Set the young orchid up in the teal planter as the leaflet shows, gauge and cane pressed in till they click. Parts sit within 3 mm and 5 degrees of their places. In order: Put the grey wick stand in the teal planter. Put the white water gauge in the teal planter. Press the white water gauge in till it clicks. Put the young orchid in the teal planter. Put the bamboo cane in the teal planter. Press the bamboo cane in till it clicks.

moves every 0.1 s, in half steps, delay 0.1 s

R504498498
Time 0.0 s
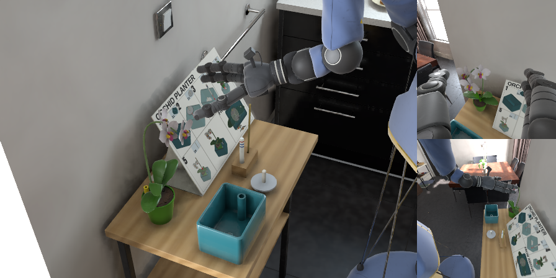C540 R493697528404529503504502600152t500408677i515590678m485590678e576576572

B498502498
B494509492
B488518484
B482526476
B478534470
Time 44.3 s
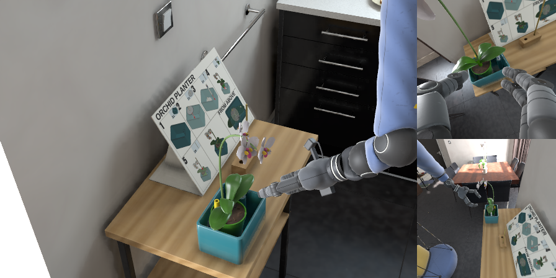C540 R539741490435567536571537560068t500451676i515541678m485542678e609615540

R540414566456544495500t500512500i500495500m500494500e572442625
R529424573457546493500t500501500m500498500e598418596
R520428580457548493500t500506498i500491498m500493498e601428594
R508434591456550491500t500502500i500498500m500498500e581470621
R493446607455554488500t500509499i500495499m500494499e557514641
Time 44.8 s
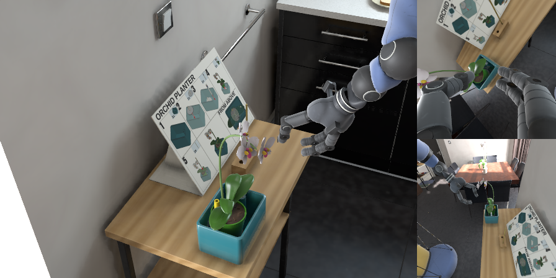C540 R550720509450583527586550505046t500464676i515532678m485532678e631596572

R476462618458558487500t500499501i500501501m500501501e539538635
R465476620463558488500t500499501i500502501m500502501e527548613
R460488614468556487500t500498501e519540581
R452500607471554486500m500502500e506536556
R445508605475554487500
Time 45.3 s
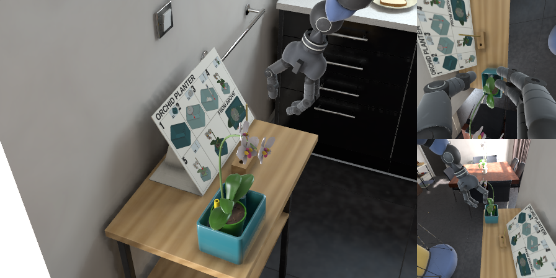C540 R543711541471595513577531444042t500467677i515531678m485530678e642604604

R439522606479552484500
R435536601480552483500
R433546593482552484500e449562505
R440556578486548484500
R455564552490542486500
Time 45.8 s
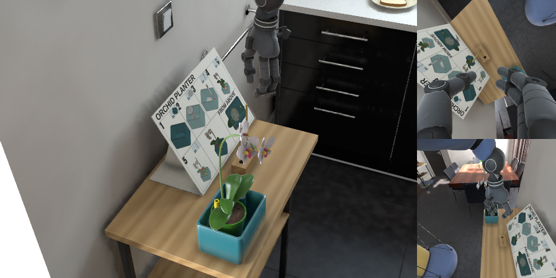C540 R526720569491600500540504408042t500467677i515531679m485531678e635618612

R471568531495532490500
R491558513
R502538501502504501500
R505514496
hold
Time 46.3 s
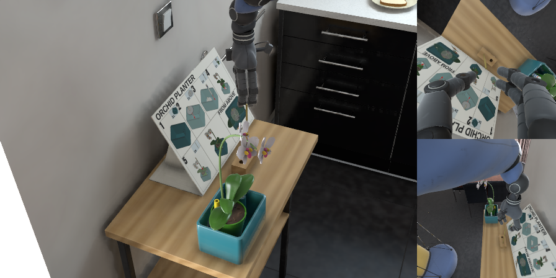C540 R519736578499600496517496402042t500467677i515531679m485531678e625631612

R502496497
hold
R501504498t500508500i500491500m500492500
R501520498503498499500t500512500i500487500m500488500
R504530498t500502500i500498500m500499500e486516496
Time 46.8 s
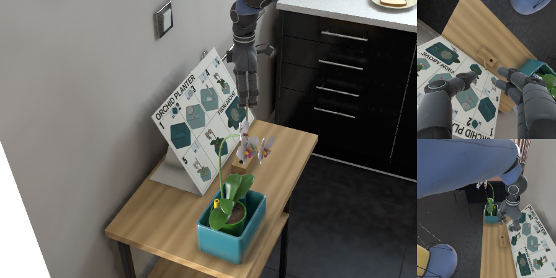C540 R519737578499600496517496402039t500469677i515530679m485530678e625632612

R502530497t500505499i500496499m500496499e488516500
R502520497t500502500m500499500
Rt500505499i500495499m500495499
Rt500506499i500494499m500495499
R501496498t500502500i500498500m500498500
